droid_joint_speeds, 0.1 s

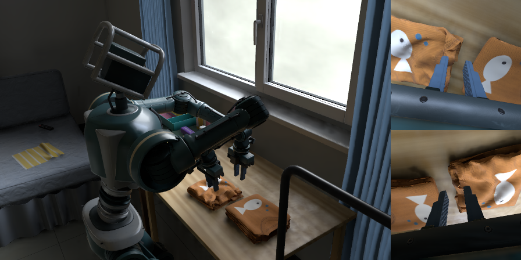R joints 110 9 -130 120 -104 48 -74, 348 -24 863, 18 7 -98, -13 99 5, 26. L joints 87 3 -106 71 90 -78 -104, 488 -17 860, 0 8 -100, 13 -99 -8, 26. Torso joints 396. Base. Camera -288 -1025 1674, 45 79 -42, 86 -51 -5

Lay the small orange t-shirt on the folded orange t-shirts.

[-0.03, -0.11, 0.07, -0.10, 0.07, 0.03, 0.00, 0.76, 0.00, 0.16, 0.02, 0.14, 0.02, 0.01, -0.03, 0.77, 0.000, 0.000, 0.000, 0.00]
